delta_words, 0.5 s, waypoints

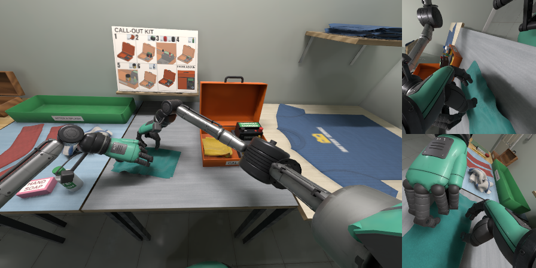R -201 437 399, -4 99 -10, -99 -2 15, 40, tips 15 19 124, 24 75 126, 6 74 126, -10 41 66, -21 39 59. L -212 433 316, 13 90 41, -99 8 15, 39, tips 15 -20 124, 24 -74 125, 6 -74 125, -10 -40 66, -22 -39 60. Base. Head -16 33. Camera 1278, 3 66 75, 100 -5 0

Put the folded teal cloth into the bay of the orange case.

R right 2 down 26 away 2 tipaway 0 open 1t500500500i500500500m500500500r500500498l500500499 L down 30 away 2 ccw 1t500500500i500500500m500500500r500500500l500500500 B500500500 E500500
